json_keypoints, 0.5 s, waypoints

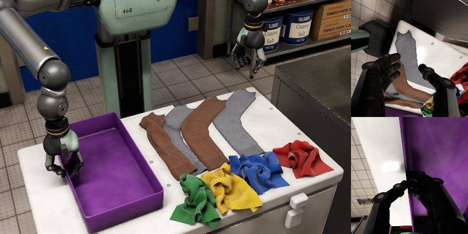R 576 -421 908, -1 0 -100, 0 100 0, 0, tips 0 -11 145, 23 6 146, 0 6 146, -23 6 146. L 435 272 1001, 0 1 -100, 94 33 0, 40, tips 0 29 145, 23 -28 147, 0 -28 147, -23 -28 147. Base. Camera 1524 -527 1780, -72 34 -60, 43 90 0
{"right": {"points": [577.4, -420.8, 1028.1, 575.9, -430.6, 908.1, 575.9, -410.6, 908.1], "thumb": [0.0, -10.6, 144.5], "index": [23.0, 5.9, 146.1], "middle": [0.0, 6.0, 146.2], "ring": [-23.0, 6.2, 146.2]}, "left": {"points": [435.1, 271.6, 1121.4, 462.7, 282.2, 1001.3, 406.4, 262.3, 1001.5], "thumb": [0.0, 29.4, 144.9], "index": [23.0, -28.0, 146.6], "middle": [0.0, -28.0, 146.6], "ring": [-23.0, -28.0, 146.6]}, "base": [0.0, 0.0, 0.000]}

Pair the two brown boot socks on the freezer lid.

{"right": {"points": [574.3, -474.8, 1028.0, 572.8, -484.8, 908.0, 572.8, -464.8, 908.0], "thumb": [0.0, 3.8, 137.8], "index": [23.0, -1.9, 142.9], "middle": [0.0, -1.7, 143.0], "ring": [-23.0, -1.6, 143.1]}, "left": {"points": [435.1, 271.5, 1121.4, 462.7, 282.1, 1001.3, 406.4, 262.3, 1001.5], "thumb": [0.0, 30.1, 144.8], "index": [23.0, -28.5, 146.6], "middle": [0.0, -28.5, 146.6], "ring": [-23.0, -28.5, 146.6]}, "base": [-0.2, 0.0, 0.000]}
